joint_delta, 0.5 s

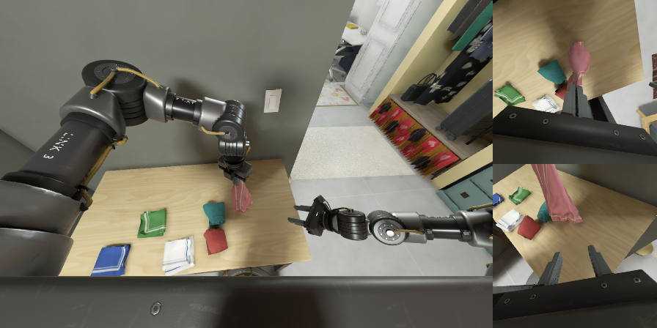R joints 51 61 -111 125 6 -24 49, 373 -195 981, 41 62 -67, 84 -54 2, 49. L joints 95 4 -110 100 -70 1 153, 463 38 1084, 0 0 -100, -54 -84 0, 2. Torso joints 940. Base. Head 0 52. Camera 125 -1 1629, 61 0 -79, 0 -100 0

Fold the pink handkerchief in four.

R349382534364761610409500 L543479522487483549580498 B500500500
